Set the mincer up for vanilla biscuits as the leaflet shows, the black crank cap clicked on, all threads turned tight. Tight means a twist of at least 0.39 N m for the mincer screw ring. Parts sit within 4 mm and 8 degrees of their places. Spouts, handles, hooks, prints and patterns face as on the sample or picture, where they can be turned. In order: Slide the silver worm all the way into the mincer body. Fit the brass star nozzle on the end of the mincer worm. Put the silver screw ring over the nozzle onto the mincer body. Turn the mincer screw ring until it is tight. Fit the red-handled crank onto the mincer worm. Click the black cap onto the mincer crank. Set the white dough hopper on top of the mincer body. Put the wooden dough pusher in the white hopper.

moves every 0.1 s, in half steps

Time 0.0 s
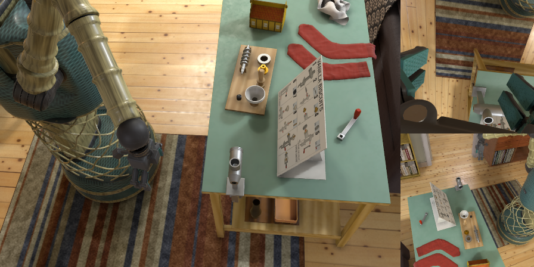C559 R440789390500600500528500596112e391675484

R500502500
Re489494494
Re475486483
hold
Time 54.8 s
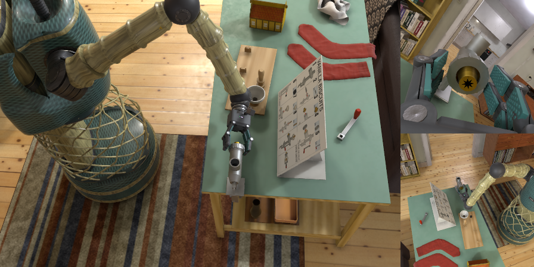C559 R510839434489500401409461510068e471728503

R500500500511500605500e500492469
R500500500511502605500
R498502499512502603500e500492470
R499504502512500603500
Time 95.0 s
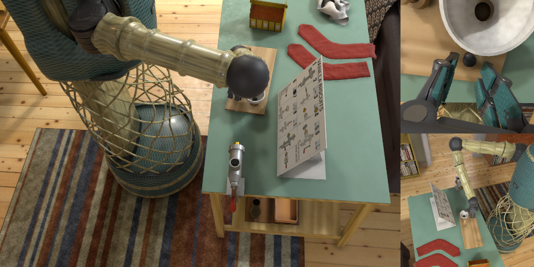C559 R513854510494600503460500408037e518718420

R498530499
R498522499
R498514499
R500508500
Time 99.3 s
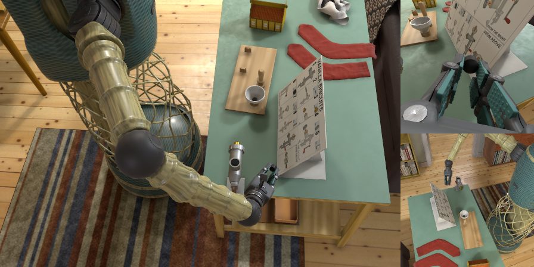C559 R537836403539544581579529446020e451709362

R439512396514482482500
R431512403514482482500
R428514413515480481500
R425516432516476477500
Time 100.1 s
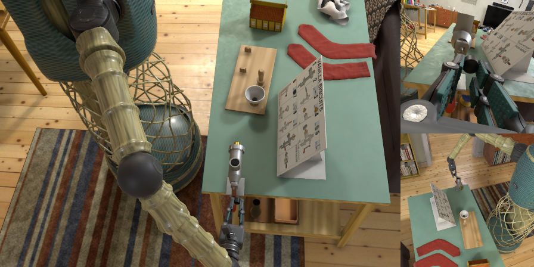C559 R506842378516512598598505483020e447732359

R473510518511484483500
R488506514506492492500
R496504507
hold
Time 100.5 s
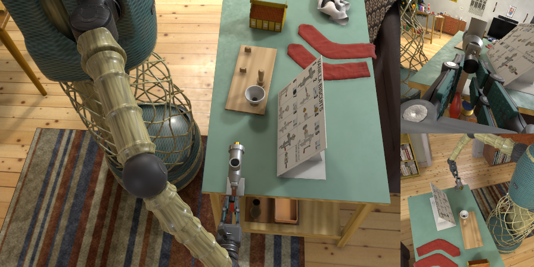C559 R504843380512507599599500488020e449736360

hold
hold
hold
R501500503
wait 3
R501500503
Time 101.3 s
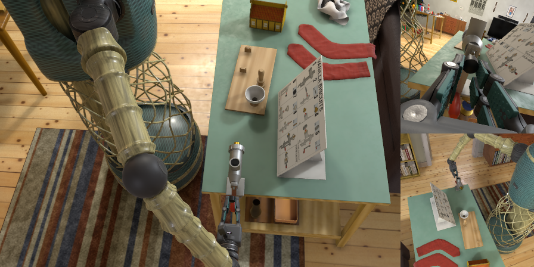C559 R504843380512507599599500488020e449736360

R502500505
R502498510
R503498511
R503496511
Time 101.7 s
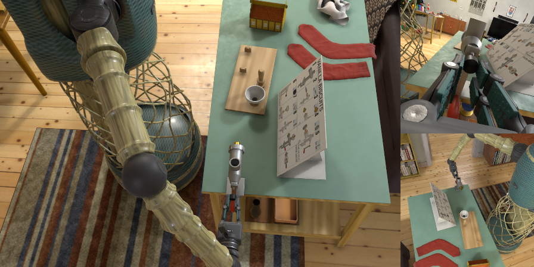C559 R504842381512507599599500488020e449735360

R503496511
R503498513
R503498513
R503498513
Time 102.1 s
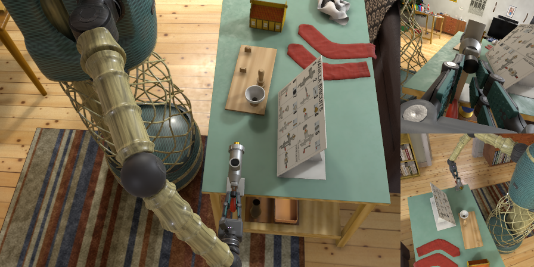C559 R505841384512507599599500488020e448734360

R501500512
R501502512
R501502512
R503500513
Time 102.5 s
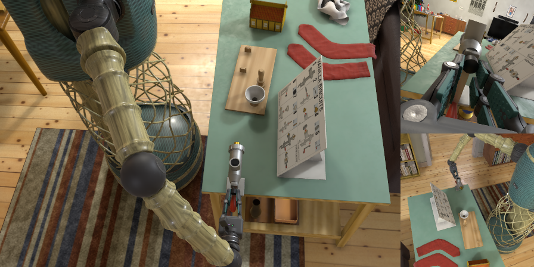C559 R505841386512507599599500488020e448733360

R501500512
R501502512
R501502512
R501502512
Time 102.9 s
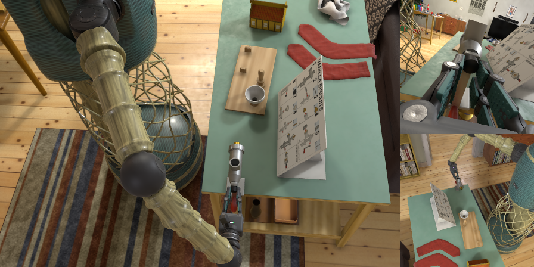C559 R506841388512507599599500488020e448733360

R502502514
R502500517
R499500502
hold
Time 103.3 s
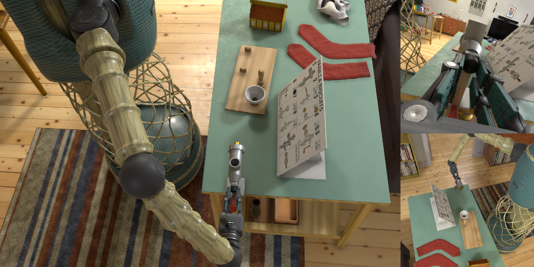C559 R506841388512506599599500488020e448732360

hold
hold
hold
hold
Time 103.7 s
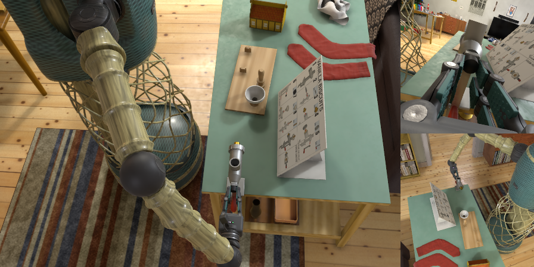C559 R505841388512507599599500488020e448732360

R501502503
R502502501
R500500500499500497500
R501500498
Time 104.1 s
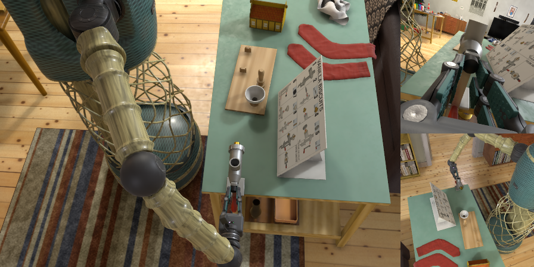C559 R506841388511507599599499489020e448733360

R500500496
R500500496501500498500
hold
R500500500
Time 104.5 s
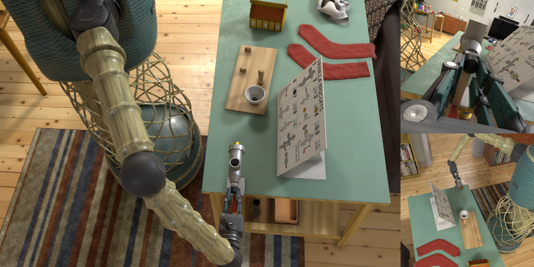C559 R506841387511507599599498489020e448733360

hold
hold
hold
hold
R500500500500500500517
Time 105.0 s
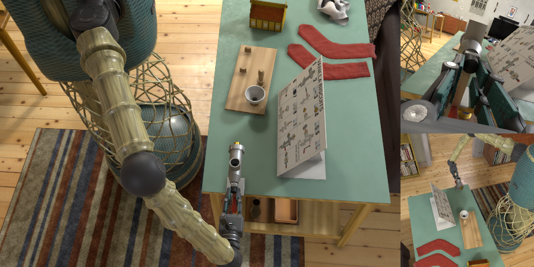C559 R506841387511507599599498489020e448733360

hold
R499502502
hold
hold
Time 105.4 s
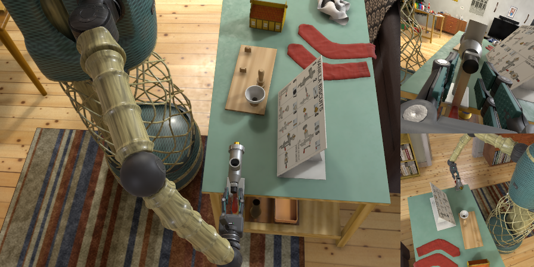C559 R506841387511507599599498489037e448733360

hold
hold
hold
R498500499
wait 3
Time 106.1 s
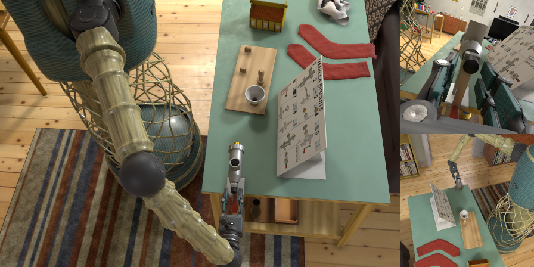C559 R505841387511507599599498489037e448733360

R500492496
R498480490
R500462491497502505500
R504450500494504515540
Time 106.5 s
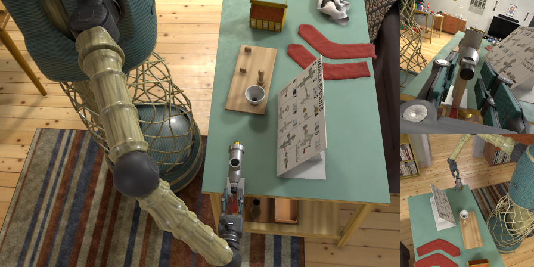C559 R505837385512508599599500488037e445729358

R510452521492504525540
R516462540488504532540e447452486
R519468550486504536540e454452490
R519472559485506537519
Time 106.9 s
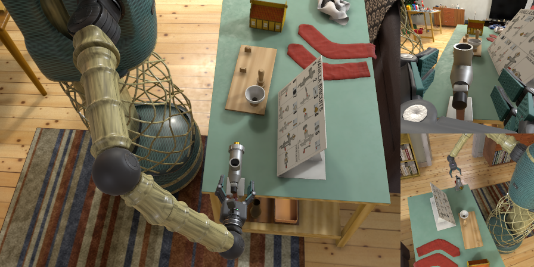C559 R509827394512521597596524483100e435719356

R521474567485506542500
R526476576483508545500
R529472587479508550500
R529474596474506550500
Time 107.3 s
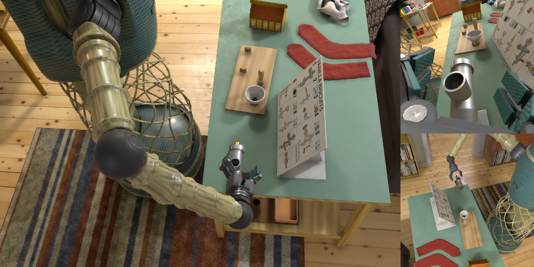C559 R514821411508537592581552472099e441703359

R529478601472504546500
R527486604469502538500
R526494606467498528500e608404587
R524500605465494520500e606416595
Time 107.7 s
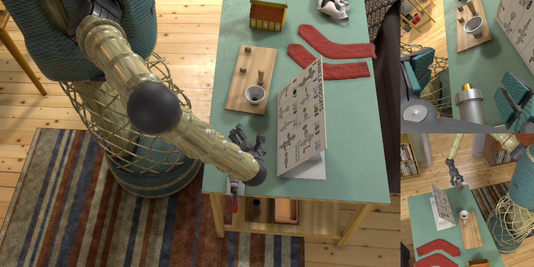C559 R519818431497556583566563460100e464681375

R523508604464488513500e604426603
R522512601463486506500
R519518598464484499500
R518520595464482495500
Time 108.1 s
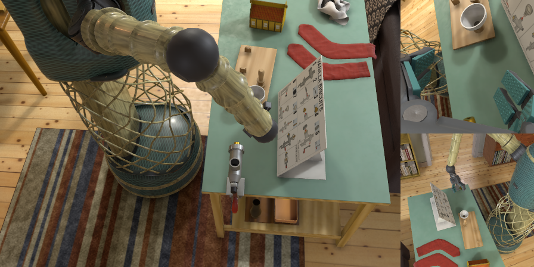C559 R524821456486577562568553449099e487668399

R517524592466480491500
R516526591465478489500
R515528589466476487500e567472640
R513528583467476485500e554482627
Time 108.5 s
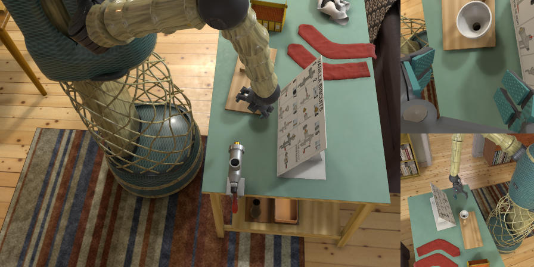C559 R528827475485592537580534451099e505661429

R512528576471476483500e546486628
R512528572473476484500e543488644
R512528569474478484500e536490652
R510524564476480485500e526492655
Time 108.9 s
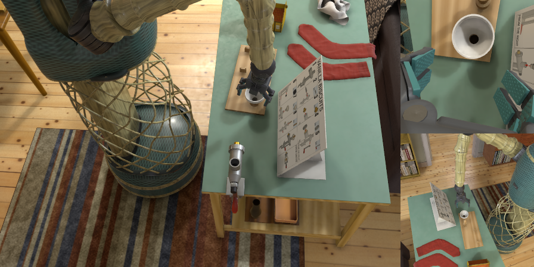C559 R530833491491598516591514461100e515660459

R508522558478482486500e516496661
R509520552480482487500e506500658
R508518545483484489500e496502642
R508514533488490492500
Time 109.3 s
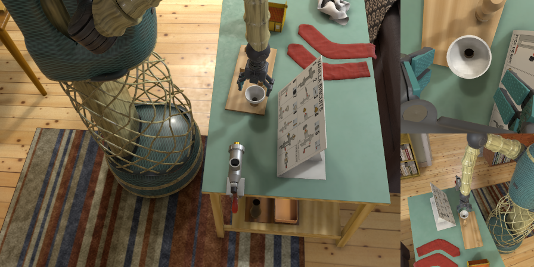C559 R532837501499600501596502471099e517661492

R503508515494496495500
hold
hold
hold
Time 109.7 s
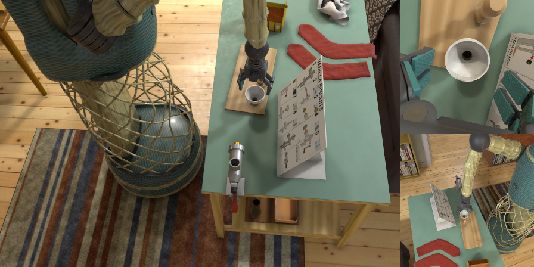C559 R532837502500600500596500472099e516661500

hold
R499514502
R499528502
R500544504
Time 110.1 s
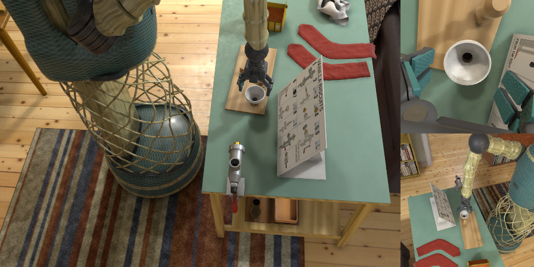C559 R532841502500600500596500472100e518664500

R499552506
R498548504
R500540500
R500530500
